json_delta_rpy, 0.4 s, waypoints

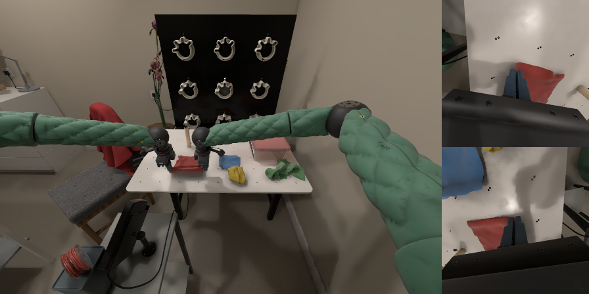R 741 105 61, 15 0 -99, -99 -3 -15, 2. L 734 289 62, 15 0 -99, 99 3 15, 2. Base. Head 2 36. Camera 152 7 636, 80 3 -60, 4 -100 0

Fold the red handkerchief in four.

{"right": {"position": {"x": -26.9, "y": -1.8, "z": -24.5}, "rotation": {"roll": 0.1, "pitch": -1.3, "yaw": 0.1}, "grip": 0.00}, "left": {"position": {"x": -25.6, "y": -0.8, "z": -24.6}, "rotation": {"roll": -0.3, "pitch": -1.7, "yaw": 0.3}, "grip": 0.03}, "base": {"forward": -0.2, "left": 0.5, "turn_left": 0.0}, "head": {"pan": -0.8, "tilt": -0.9}}
